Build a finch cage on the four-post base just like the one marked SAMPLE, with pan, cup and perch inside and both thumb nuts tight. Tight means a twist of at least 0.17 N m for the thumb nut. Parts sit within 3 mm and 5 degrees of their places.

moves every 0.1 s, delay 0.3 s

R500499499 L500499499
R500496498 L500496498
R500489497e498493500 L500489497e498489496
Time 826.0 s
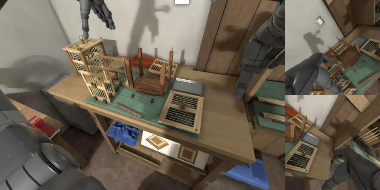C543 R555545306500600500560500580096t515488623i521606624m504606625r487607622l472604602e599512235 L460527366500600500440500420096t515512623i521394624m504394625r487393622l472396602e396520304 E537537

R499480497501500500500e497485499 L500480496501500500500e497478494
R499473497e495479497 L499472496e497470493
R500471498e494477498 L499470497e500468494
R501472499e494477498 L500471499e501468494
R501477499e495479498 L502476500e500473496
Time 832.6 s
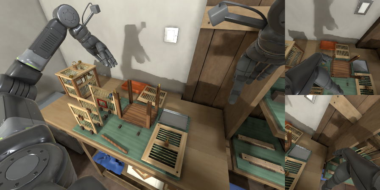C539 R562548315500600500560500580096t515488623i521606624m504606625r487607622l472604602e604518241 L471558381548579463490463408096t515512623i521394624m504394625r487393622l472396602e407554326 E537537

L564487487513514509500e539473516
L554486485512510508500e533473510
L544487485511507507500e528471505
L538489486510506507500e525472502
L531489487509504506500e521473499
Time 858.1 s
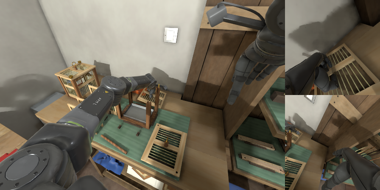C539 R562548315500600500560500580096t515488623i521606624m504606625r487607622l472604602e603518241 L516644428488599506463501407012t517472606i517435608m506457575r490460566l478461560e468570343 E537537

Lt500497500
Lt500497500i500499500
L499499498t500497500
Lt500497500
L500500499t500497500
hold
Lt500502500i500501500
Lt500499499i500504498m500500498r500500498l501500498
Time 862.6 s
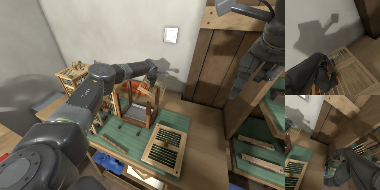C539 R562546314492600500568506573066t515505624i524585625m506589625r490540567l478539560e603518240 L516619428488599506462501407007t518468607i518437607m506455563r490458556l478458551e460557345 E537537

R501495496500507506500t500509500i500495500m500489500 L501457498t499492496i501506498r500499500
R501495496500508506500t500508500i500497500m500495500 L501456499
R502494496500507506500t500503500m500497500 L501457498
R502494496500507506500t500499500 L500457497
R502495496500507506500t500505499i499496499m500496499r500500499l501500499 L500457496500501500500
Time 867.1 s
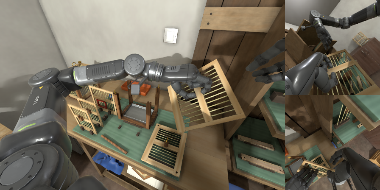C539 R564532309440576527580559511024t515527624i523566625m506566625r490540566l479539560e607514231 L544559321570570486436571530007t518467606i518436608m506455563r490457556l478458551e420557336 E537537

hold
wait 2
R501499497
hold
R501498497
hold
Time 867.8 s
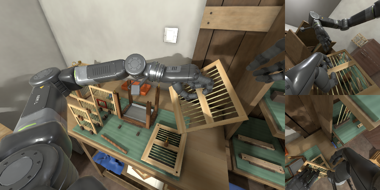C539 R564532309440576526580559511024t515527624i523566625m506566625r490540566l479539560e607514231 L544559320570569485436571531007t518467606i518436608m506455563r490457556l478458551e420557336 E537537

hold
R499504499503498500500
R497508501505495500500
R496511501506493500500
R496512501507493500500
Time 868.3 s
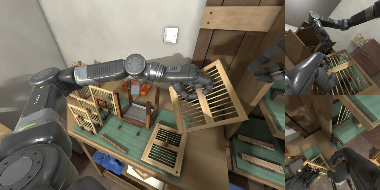C539 R564532309440576527580559511024t515527624i523566625m506566625r490540566l479539560e607514231 L544559320570569485436571531007t518467606i518436608m506455563r490457556l478458551e420557336 E537537

R496513502507493500500
R495512502507493500500
R493513503505495500500
R491513503503497501500
R490512503
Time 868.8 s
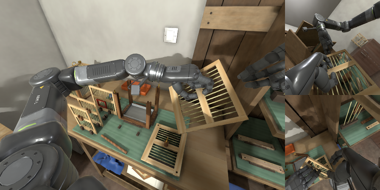C539 R562538311437573528578557527024t515527624i523566625m506566625r490540566l479539560e611519229 L544559320570569485436571531007t518467606i518436608m506455563r490457556l478458551e420557336 E537537

R490509502
R494505500
hold
hold
R501499498
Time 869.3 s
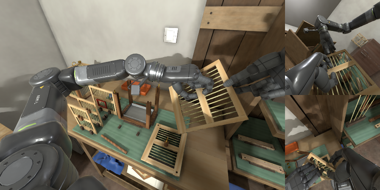C539 R557545313436571528576556532024t515527624i523566625m506566625r490540566l479539560e612523231 L544559320570569485436571531007t518467606i518436608m506455563r490457556l478458551e420557336 E537537

Rt501507500i498496500m498496500
Rt501511499i498492498m498492497
Rt501511499i499492498m499492497
Rt501512498i499492497m500492496
Rt502512497i499492497m500492496
Rt502513497i499492497m500492496
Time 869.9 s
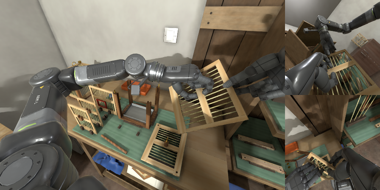C539 R557545313436571528576556532010t516535624i522561624m504560623r490540566l479539560e612523231 L544559320570569485436571531007t518467606i518436608m506455563r490457556l478458551e420557336 E537537

Rt501515495i500492497m500493496 Lt499496498i501505497
Rt501516494m501493496
hold
hold
Lt500498499i501503499
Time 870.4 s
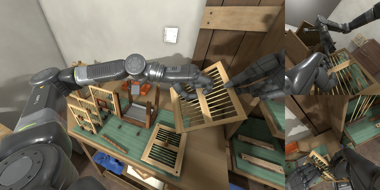C539 R557545313436571528576556532001t517540624i522557623m504555621r490540566l479539560e612523231 L544559320570569485436571531007t518467606i518437608m506455563r490457556l478458551e420557336 E537537

Lt500499500i500500501
Lt500501500i500499500
Lt500502500i499498500
Lt500506501i499495499m500501503r500501502l500501501
Lt499509501i499494499m500501506r500500504l501503503
Lr500502506l501502505
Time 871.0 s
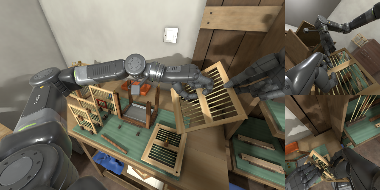C539 R557545313436571528576556532001t517540624i522557623m505555621r490540566l479539560e612523231 L544559320570569485436571531007t518467606i518436609m506455563r490457556l478458551e420557336 E537537

Lt500504499m500500506r500501503l500501503
Lt500501499m500500505r500503504l500500502
Lm500501505r500502503l500500502
Lr500501503
Lr500500502l500500502
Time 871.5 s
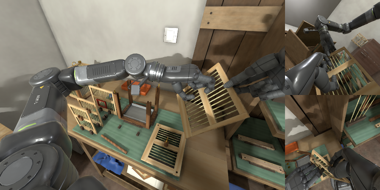C539 R557545313436571528576556532001t518540624i522557623m505554620r490540566l479539560e612523231 L544559320570569485436571531019t517477606i517430607m506456570r490459561l479461555e420557336 E537537

L496495499
L487486501r500499501l501500502
L478479504500499501500
L472476507499497502500
R500498500500498498500 L474482510498493505500
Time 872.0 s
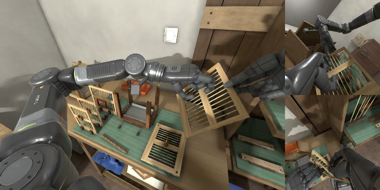C539 R557545313436571528576556532001t518540624i522557623m505554620r490540566l479539560e612523231 L544558320570570485436571531018t517477606i517430607m506457574r490460565l478461558e420557336 E537537

R501496503500496495500 L480492512497488508500
R503495507500494492500 L485501513496485509500
R504493510499492490500 L488505514495484510500
R504492511499490488500 L489506515495484510500
R504492511500490488500 L489506515495484510500
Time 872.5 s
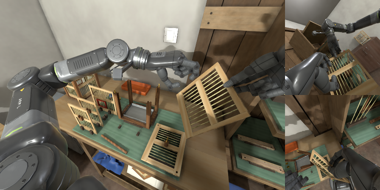C539 R557544314437573526577554534001t518540624i522557623m505554620r490540566l479539560e612522232 L532550326567574490429567522018t517477606i517430607m506457574r490460566l479461559e410553330 E537537

R503492511500490488500 L488506514495484510500
R503492511500490488500 L489505514496484510500
R503492511500490487500 L489505514496484511500
R504493512500490487500 L489506514495484511500
R503493511499490488500 L489506515495484510500
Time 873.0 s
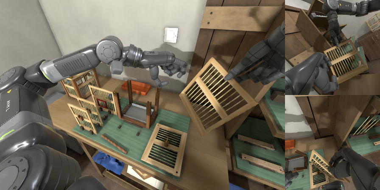C539 R559542319450585515579538547001t518540624i522557623m505554620r490540566l479539560e605518238 L525554334554584500416554494018t517477606i517430607m506457574r490460566l479461559e405551326 E537537

R503492511499490488500 L489506515496484510500
R503492511500490488500 L489506515496485510500
R503493511500490487500 L489506515496485511500
R503493511500490487500 L490506515496484511500
R503493511500490488500 L490506515496484510500
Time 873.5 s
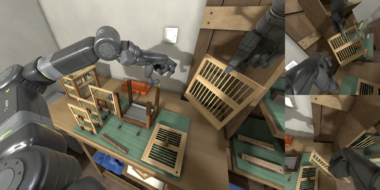C539 R562538326468595506576522561001t518540624i522557623m505554620r490540566l479539560e598514243 L518558343537593506414536465018t517477606i517430607m506457574r490460566l479461559e406550326 E537537

R503493510500491489500 L489506515495484510500e509492505
R502494508500492489500 L489506515495484510500e510490505
R502494506500493491500 L490505514496485510500
R501495504500494494500 L490505513496486510500
R501497502500497496500 L492505512497488508500
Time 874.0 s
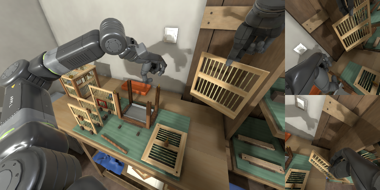C539 R564535332490599501567506574001t518540624i522557623m505554620r490540566l479539560e591511247 L511562352517598505423517439018t517477606i517430607m506457574r490460566l479461559e410547329 E537537

L494503508498491506500
L496502504499494504500
hold
L500499499
hold
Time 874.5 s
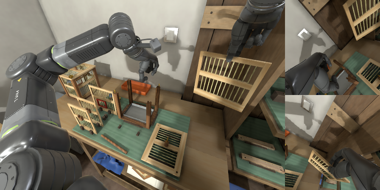C539 R565534335500600500561500580001t518540624i522557623m505554620r490540566l479539560e588510249 L505565359501600500439501421018t517477606i517430607m506457574r490460566l479461559e416543332 E537537

hold
B500502501
B499509504
B497519509
B494529514
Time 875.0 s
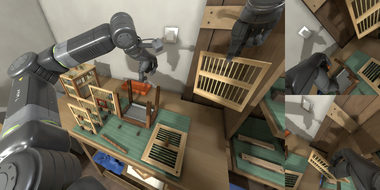C539 R565534335500600500561500580001t518540624i522557623m505554620r490540566l479539560e588510249 L505566359500600500440500420018t517477606i517430607m506457574r490460566l479461559e416543332 E537537

B492537519
B491544522
B491550525
B490554527
B489555527
